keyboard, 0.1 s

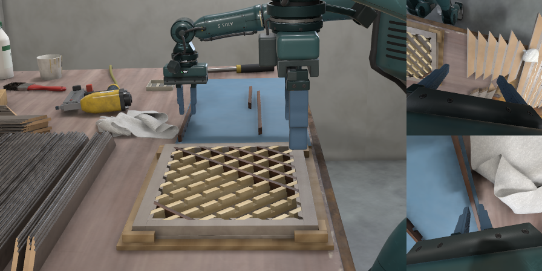R -60 477 1724, 0 100 0, -100 0 10, 20. L 106 250 815, 0 100 1, -8 1 -100, 110. Base. Camera 516, -1 30 95, 100 4 0

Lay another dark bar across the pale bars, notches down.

R> f4
